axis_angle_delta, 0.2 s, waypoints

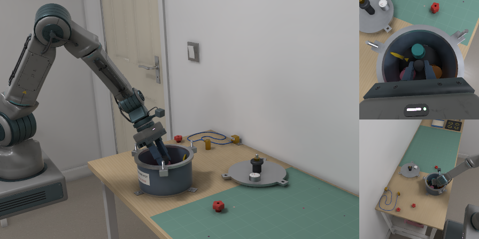R 468 -242 91, 25 -43 -87, -87 -49 0, 27. Camera -119 -1379 645, 48 82 -31, 86 -51 -5

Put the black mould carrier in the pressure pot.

position: -0.1 0.0 -0.3; rotation: -0.97 0.22 0.02 0.1; gripper: 1.7
